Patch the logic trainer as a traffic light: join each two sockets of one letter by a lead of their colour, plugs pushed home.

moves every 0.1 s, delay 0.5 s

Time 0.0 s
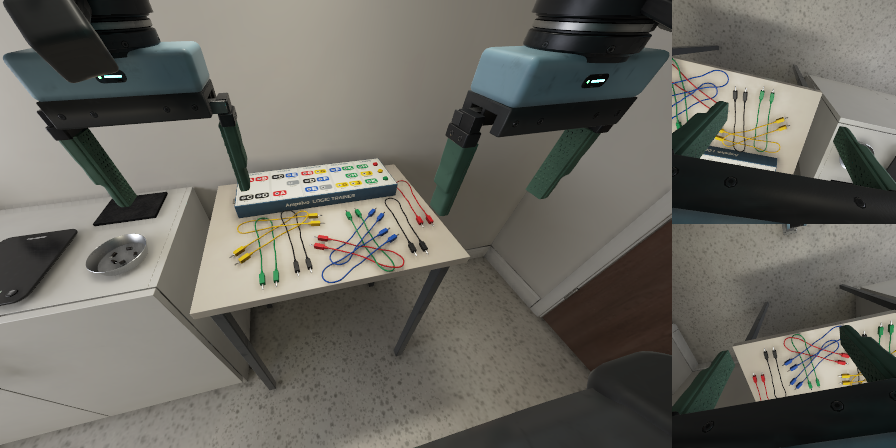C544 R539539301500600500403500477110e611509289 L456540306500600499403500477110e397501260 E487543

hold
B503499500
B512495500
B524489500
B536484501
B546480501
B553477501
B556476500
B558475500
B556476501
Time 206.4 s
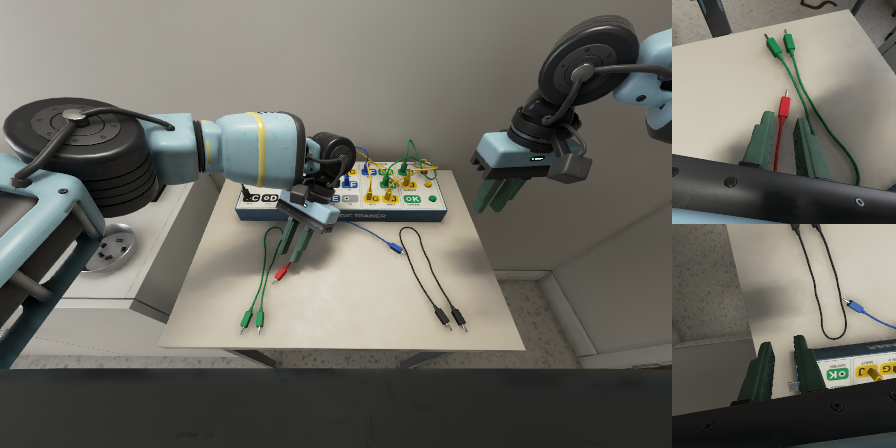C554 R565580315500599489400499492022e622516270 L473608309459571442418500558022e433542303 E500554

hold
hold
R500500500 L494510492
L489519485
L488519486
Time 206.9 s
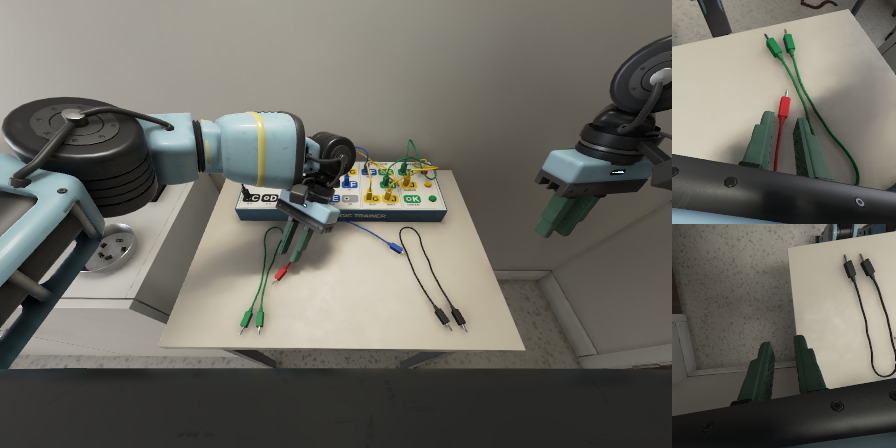C554 R584580304502596471400499491022e631522259 L473608309459571442418500557022e433542303 E500554

L492514490
L496508494
hold
hold
L500502499500500500478
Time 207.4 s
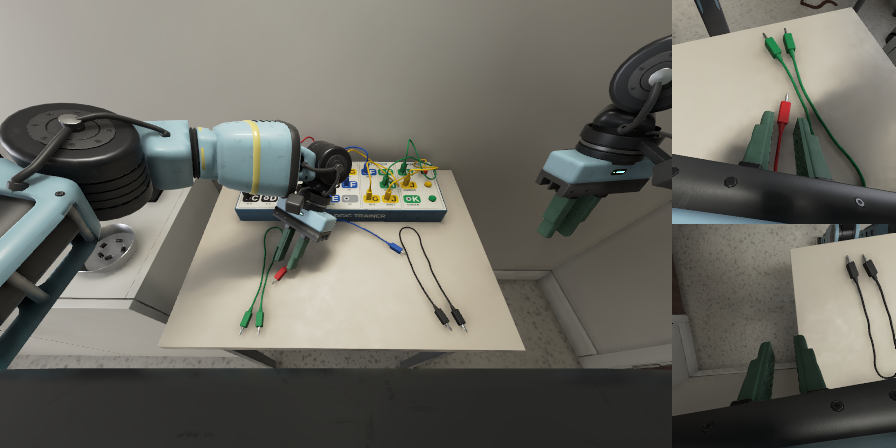C554 R585580304503596471400500491022e631522260 L470612305459571442418500558022e430544303 E500554

hold
L499502499
hold
hold
hold
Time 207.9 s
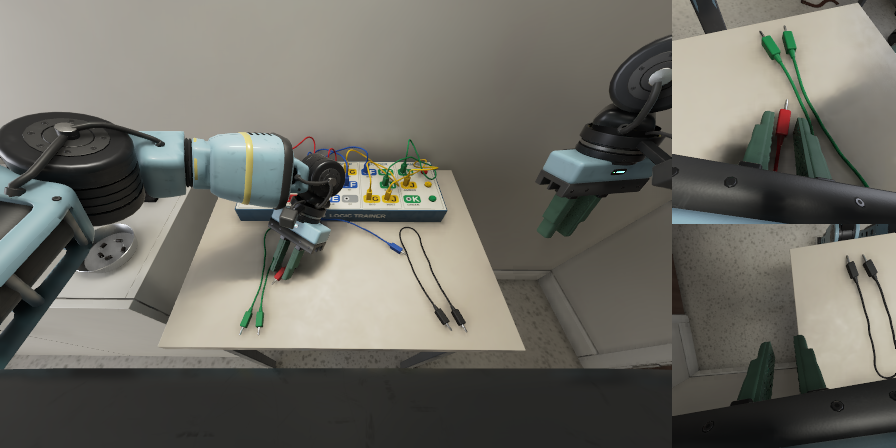C554 R585580304503596471400500491022e631522260 L468615303459571442418500558022e427545303 E500554

L499491500504500497500
L498479502508499494500
L498466505511497492500e474469496
L498461507513496491500e472463493
L498460512515496491500
L497462518515496491500
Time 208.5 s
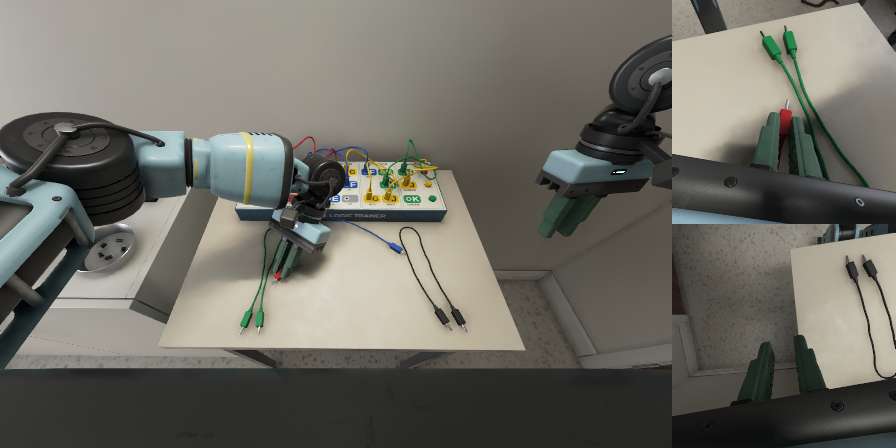C554 R585580304503596471400500491022e631522260 L468615303460571443418500558011e427545303 E500554

L496468526515496490500
L494474532515495490500
L493481536516495491500
L493486539516496492500e484490491
L493489541516496492500
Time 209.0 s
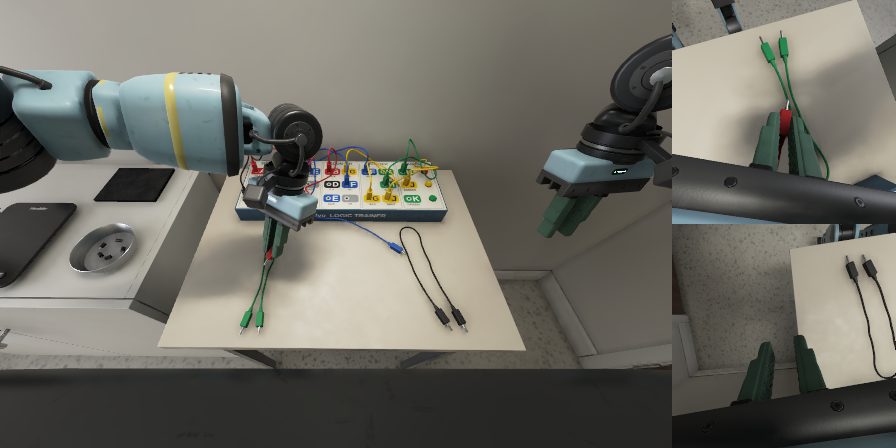C554 R585579304503596471400500491022e631522260 L467596307475588461415499553011e414530300 E500554

L493491541516496492500
L492492541517495492500
L492491541517495493500
L493491541517496493500
L493492540517496493500e490499494
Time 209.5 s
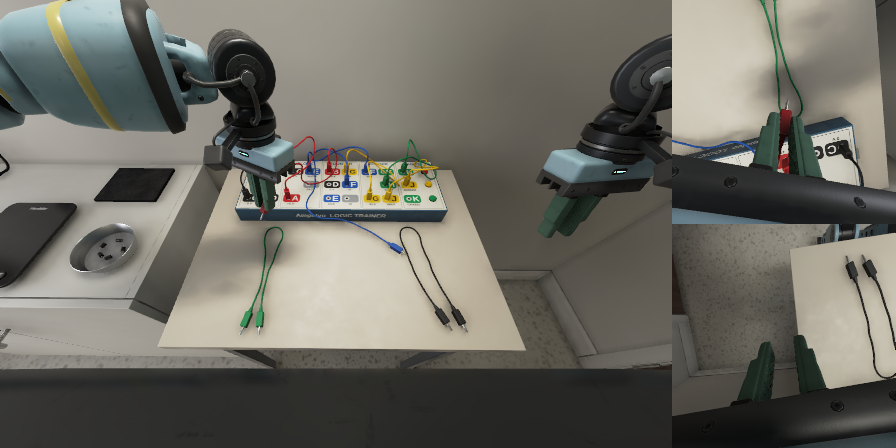C554 R585579304503596471400500491022e631522260 L464585326494599487411500546011e402522294 E500554

L492493541517496493500
L492496541517496493500
L493505539517495494500
L494516535518495494500
L496528525518495494500
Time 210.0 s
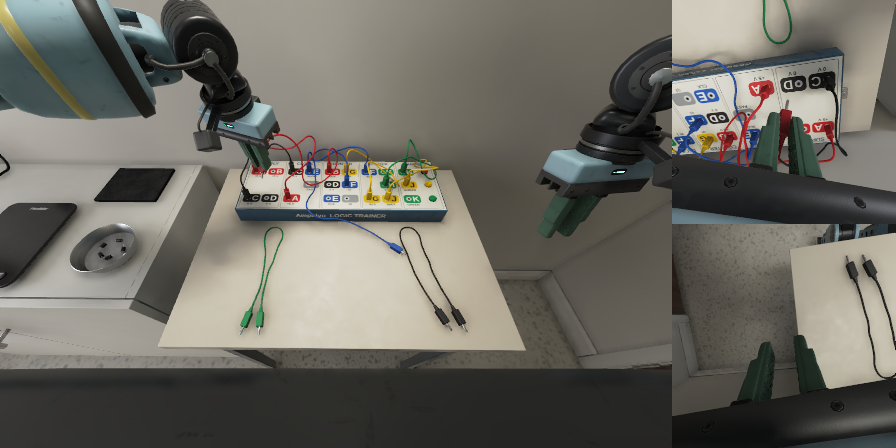C554 R585580304503596471400500491022e631522260 L460580348508598518408500538011e396522291 E500554

L498536513517496495500
L499535504513497496500
L500527500509499497500
L501515499
hold
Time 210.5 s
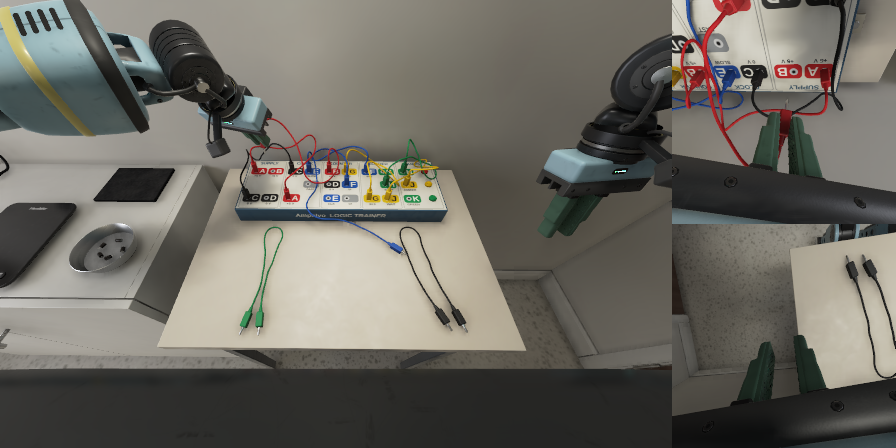C554 R585579304503596471400500491022e631522259 L456583369515586549405500530011e392526290 E500554

L500500500
hold
hold
hold
L500505500
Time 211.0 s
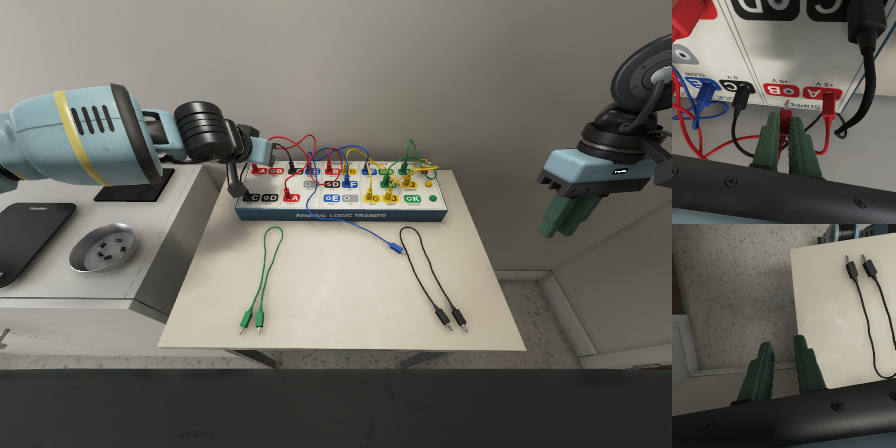C554 R585579304503596471400500491022e631522259 L456597371518575564404500527011e388537289 E500554

L500510500
L500511500
L500508500
L500505500
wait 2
L500507500
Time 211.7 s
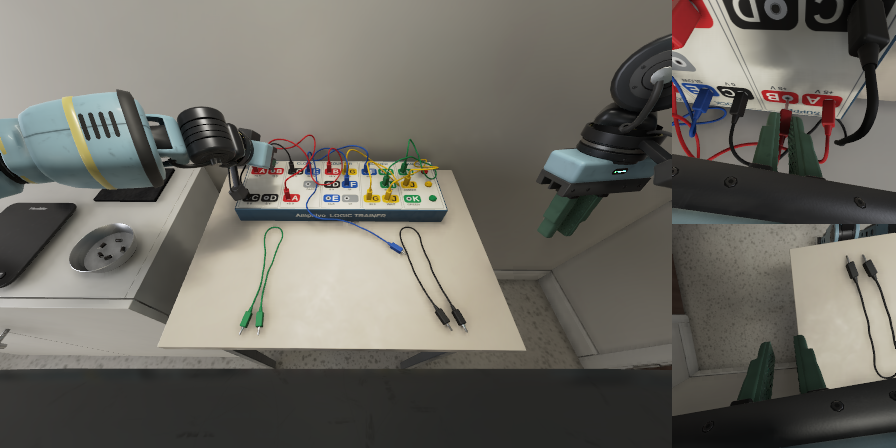C554 R585579304503596471400500491022e631522259 L456599371518575564404500527011e388538289 E500554

L500512501
L500514501
L500516501e506503504
L500515502498500500500e506502504
L500511501e503503502
L500505501
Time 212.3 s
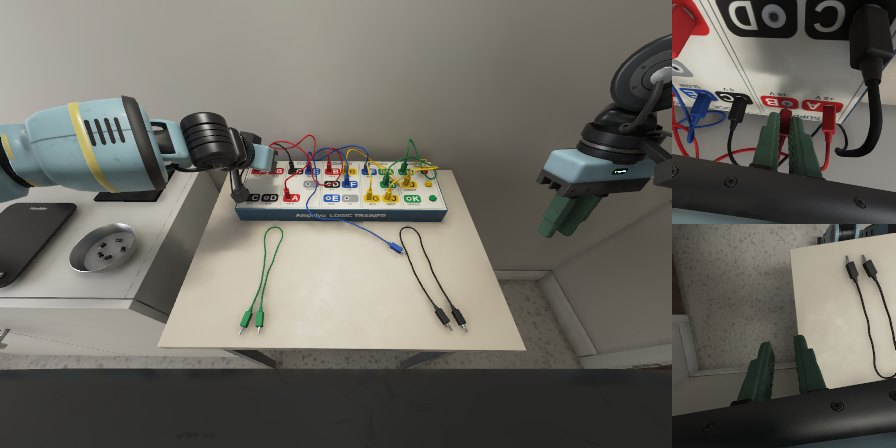C554 R585579304503596471400500491022e631522260 L456601371518575564404500527011e388539289 E500554

L500499500499500500500
L500498500
hold
hold
hold
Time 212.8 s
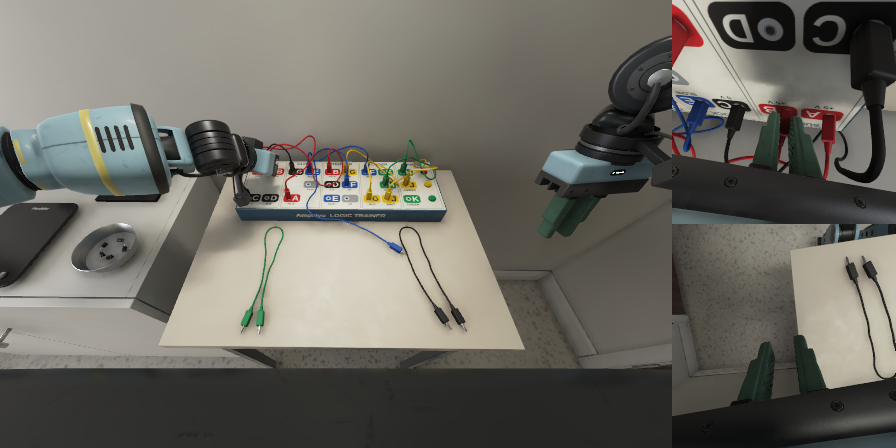C554 R585580304503596471400500491022e631522260 L456603371518574565404500527011e388540290 E500554

L500498500500500500511
hold
hold
hold
R498501499499500500500 L499499499
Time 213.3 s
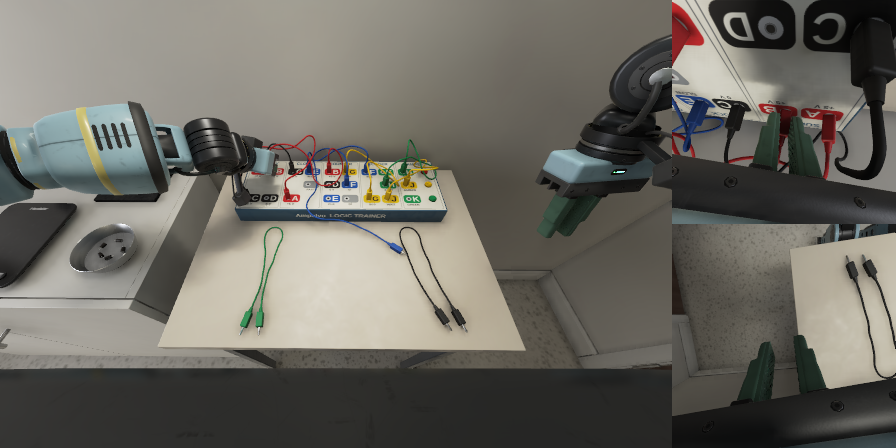C554 R585580304503596471400500491022e631522260 L456603371518575564404500527011e388540289 E500554

R487505496495498499500 L498487493495499502500
R474510492492495499500 L495472485489499503500
R464514489489492498500 L491463476485499504500
R459517487486491498500e470497537 L487464469483497504500
R457517486486491498500e464499539 L483470463482497504500
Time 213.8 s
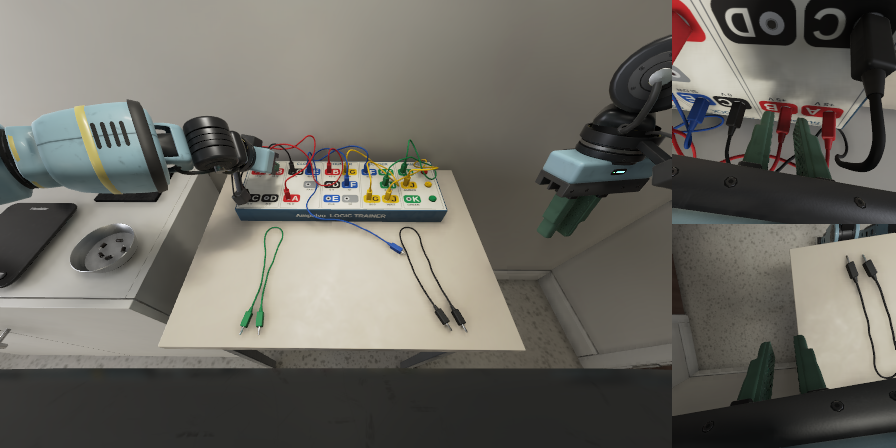C554 R585580304503596471400500491022e631522260 L456603371518575564404500527022e388539289 E500554

R457517486486491497500e460504539 L477477459482497505500
R458518486486491496500e459510537 L473486456481497505500
R459519486487491496500e455514535 L472493455481497504500
R462523485487492496500e455519531 L471498455481497504500
R468527484488492495500e457524526 L470499455481497504500
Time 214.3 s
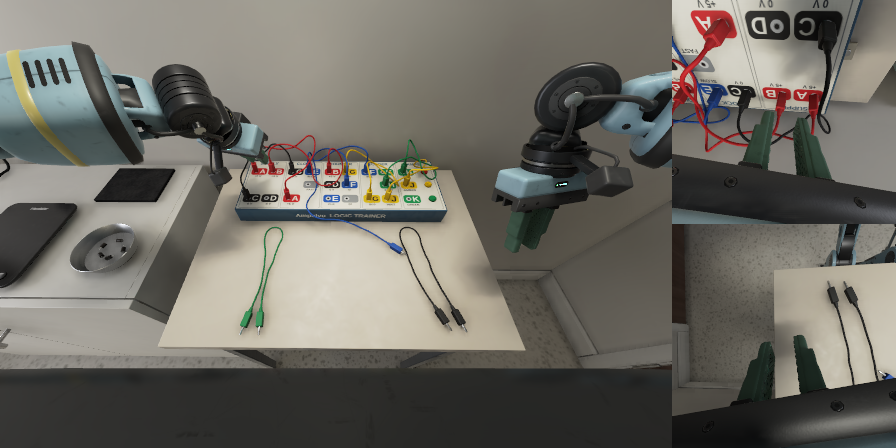C554 R570585299509589456402500480022e621521273 L452588361512587548403500524022e386528287 E500554

R481528486490493496500e467524518 L471498455481497503500
R494527489492495497500e480520510 L471500454481497503500
R500516494e492512504 L471499454481497503500
R501506498 L471499456481497503500
R501500500500500500500 L474499461484497503500
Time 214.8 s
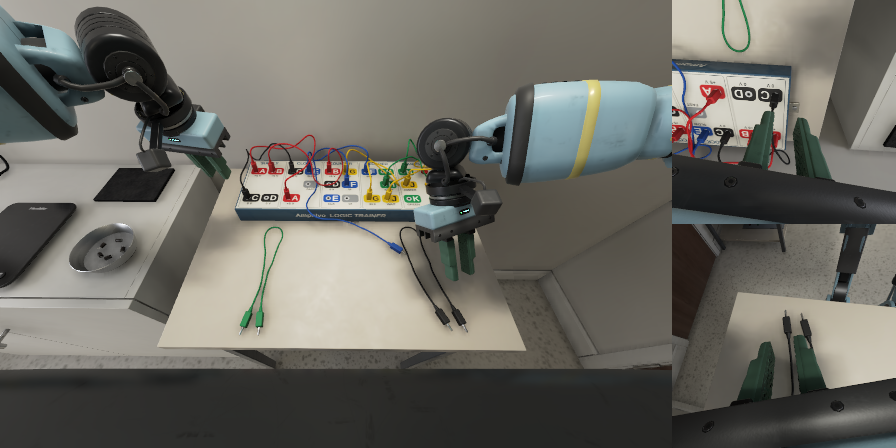C554 R548596291525574437407500464022e598527292 L438581338503598517402500519022e378522278 E500554

L479499468487497502500
L488500482492498501500
L496500494
hold
hold
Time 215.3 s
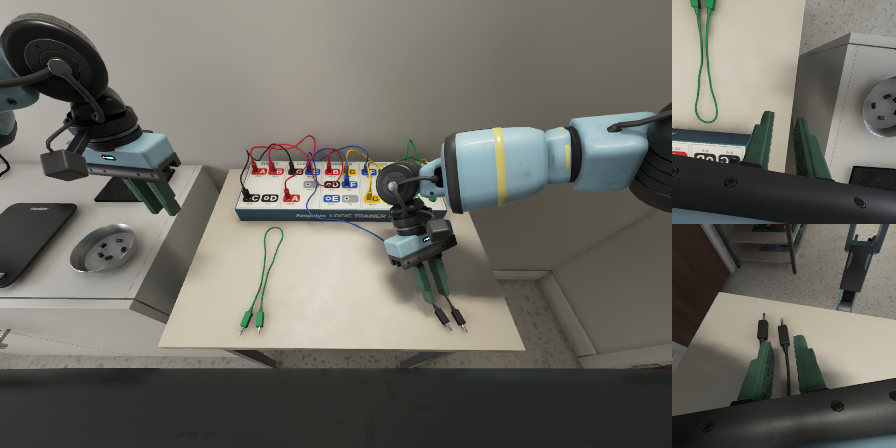C554 R543606287533564431410500457022e588536298 L423580314498599483401501513022e369523269 E500554

R504510492500501500496
R509520485
R509520484
R506515489
R503508494
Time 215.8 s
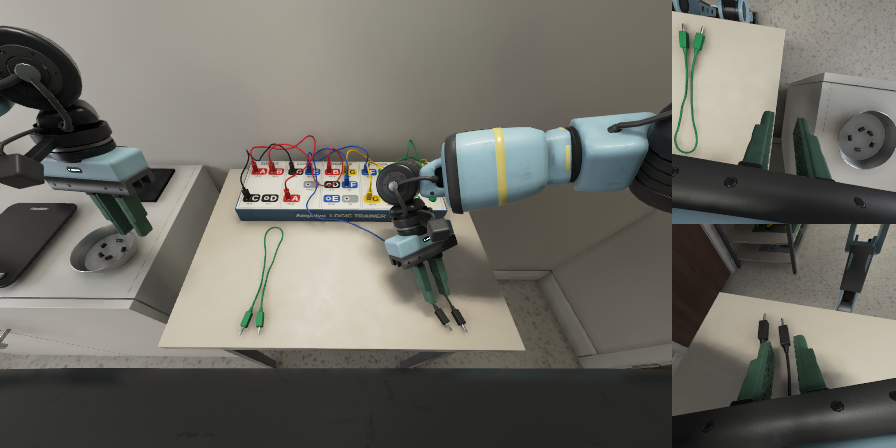C554 R543606287533564431410500457022e588536298 L417580305497596471401500510022e366525265 E500554

hold
hold
R501502498500500500482
hold
hold
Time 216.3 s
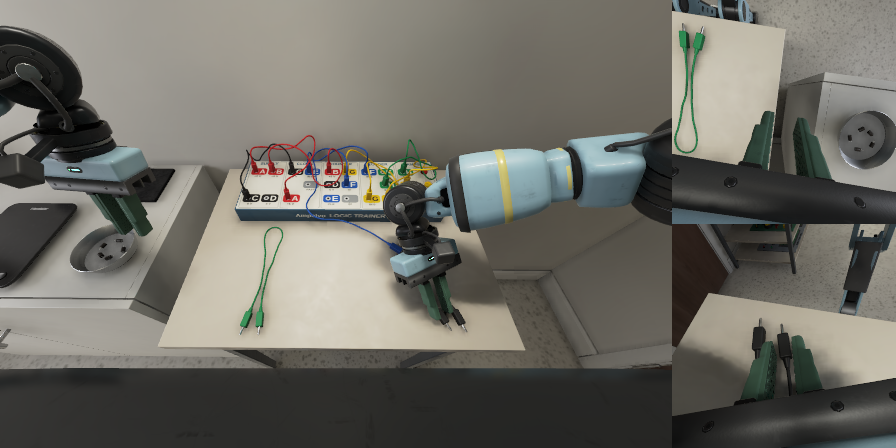C554 R546614281532564430409500457018e591540297 L417580305497596471401500510022e366525265 E500554

hold
hold
hold
R500490501504499501500e504487498
R498476503509498504500e509476495
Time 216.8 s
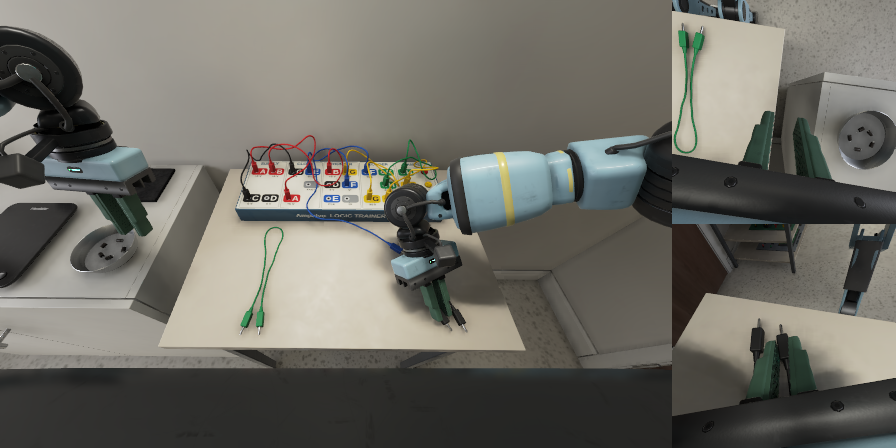C554 R547614280532564431409500458011e592540297 L417580305497596471401500510022e366525265 E500554

R492462508513497507500e511466492 Le501497500
R488456511515496508500e510464490
R484453515516496508500e506464490
R482455517516496509500e503467490
R480457519515495509500e502469490
R479458521515495509500e498472491
R478459521515495510500e499476491
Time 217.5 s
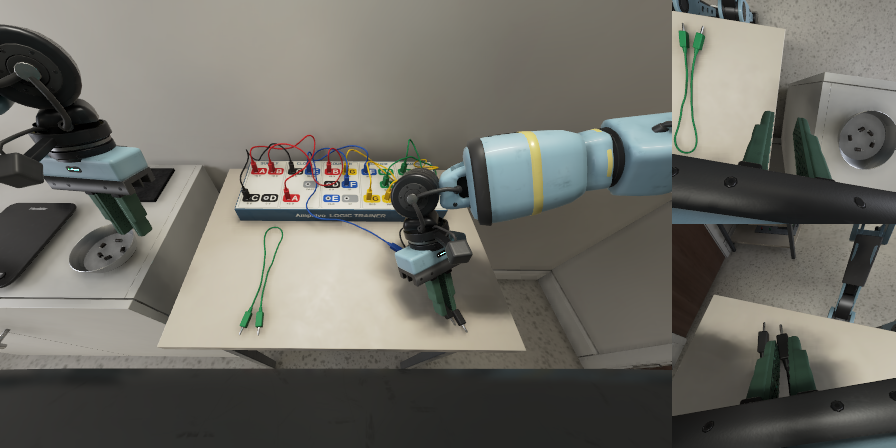C554 R545605282530574440411500455011e595531294 L417580305497596471401500510022e366524265 E500554

R477460523516495511500e498478491
R475466527516496511500
R473474532516497510500
R471487538516501510500
R472501540515505510500e489500505
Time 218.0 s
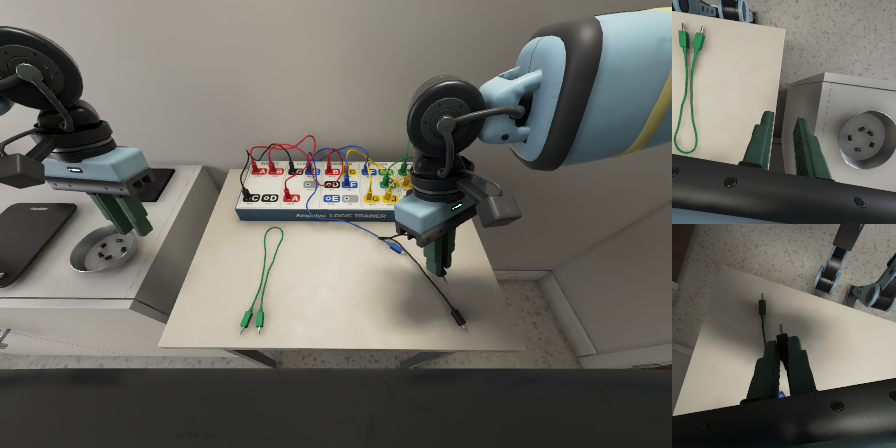C554 R536581291520592467415500448011e597513289 L417580305497596471401500510022e366524265 E500554

R474511539514508509500
R476516537514510508500
R476520537515511508500 L500500500
R477520537515511508500
R477520536515511507500e481505509
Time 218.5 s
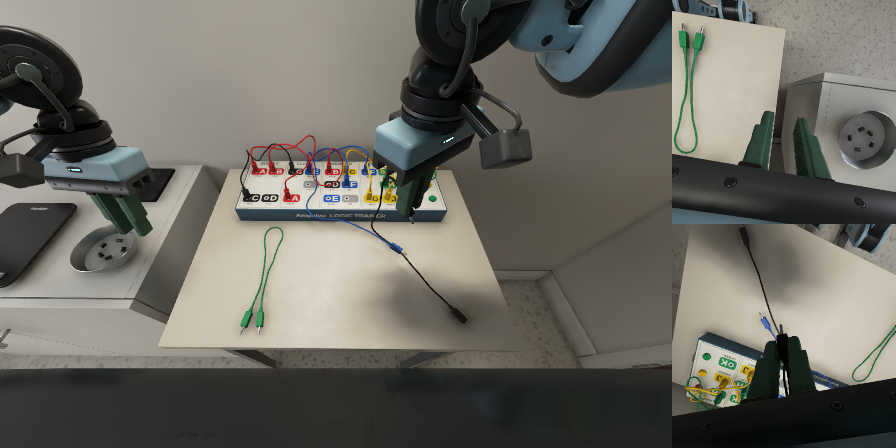C554 R522565307503600497418500443011e594506287 L417580305497596471401500510022e366524265 E500554

R477520535516511506500
R477521535516511505500
R478524534515511505500
R479528532516511504500
R482532527516510503500
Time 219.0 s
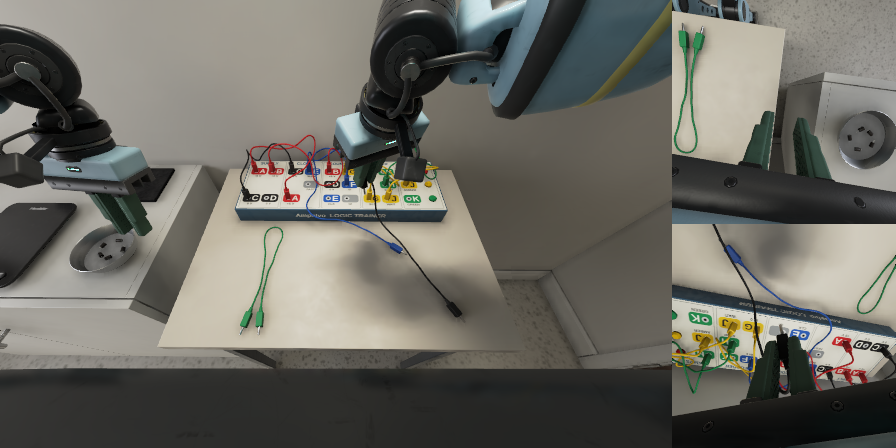C554 R508573327489597524409500459011e587509292 L417580305497596471401500510022e366524265 E500554

R489532516513507502500
R496529507509505502500
R500518501
hold
R501501500
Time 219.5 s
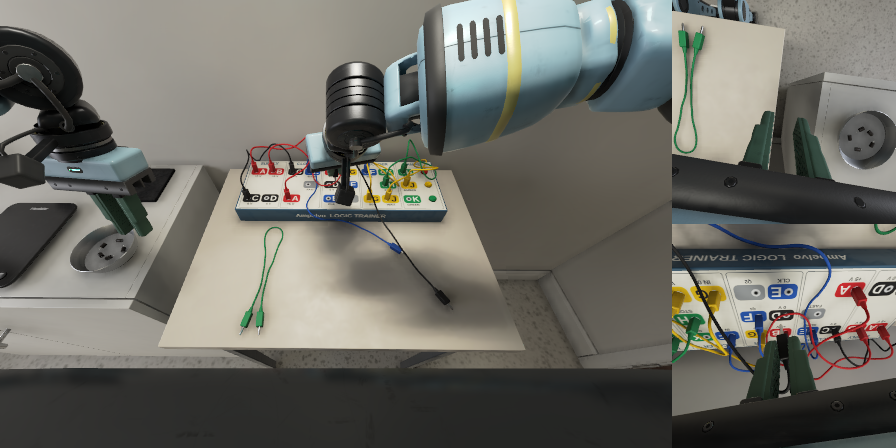C554 R495585346489584552402500479011e572515298 L417580305497596471401500510022e366524265 E500554

hold
R500501500
hold
hold
R500501499
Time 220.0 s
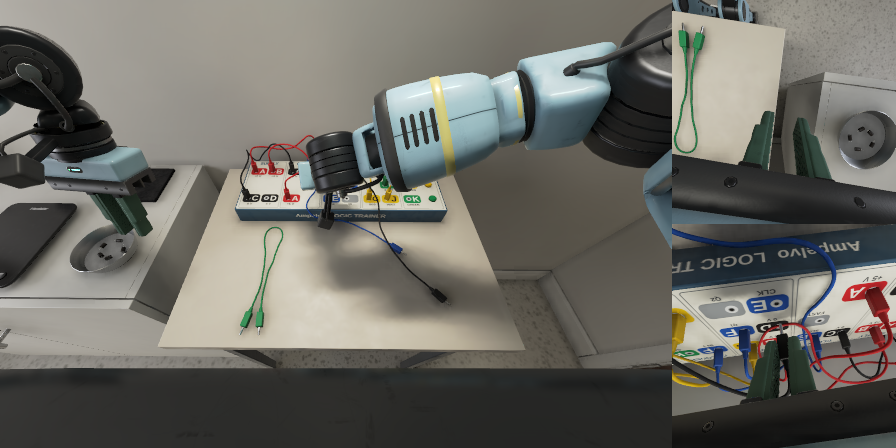C554 R492596351491576564401500487011e566522300 L417580305497596471401500510022e366524265 E500554

hold
hold
hold
hold
hold
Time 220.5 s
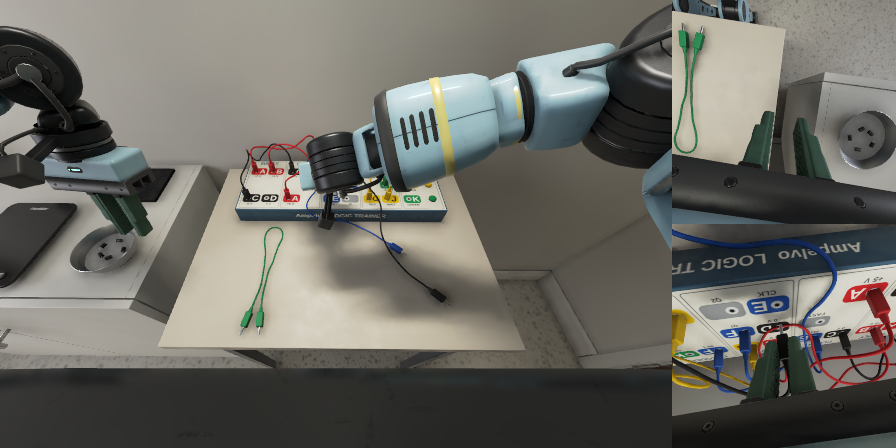C554 R492596351491576564401500487011e566523300 L417580305497596471401500510022e366524265 E500554

hold
hold
hold
hold
hold
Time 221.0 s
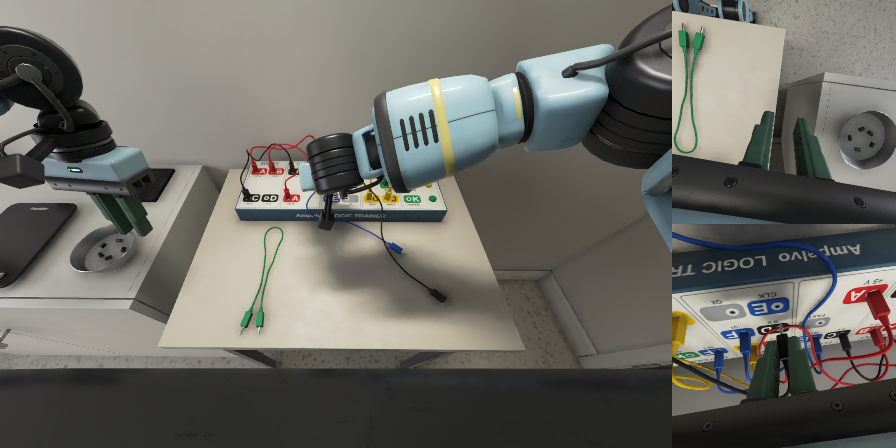C554 R492596351491576564401500487011e566523300 L417580305497596471401500510022e366524265 E500554

hold
hold
hold
hold
hold
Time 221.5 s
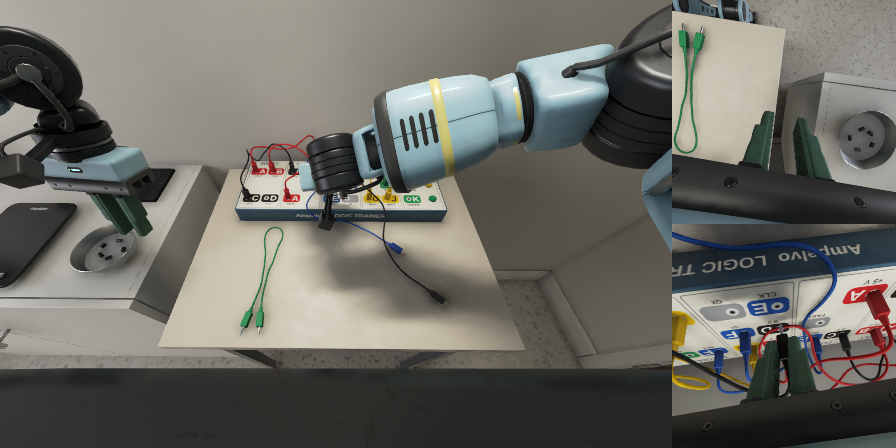C554 R492596351491576564401500487011e566523300 L417580305497596471401500510022e366524265 E500554

R500503506
R500506511
R501505514
R502502514
R502500514
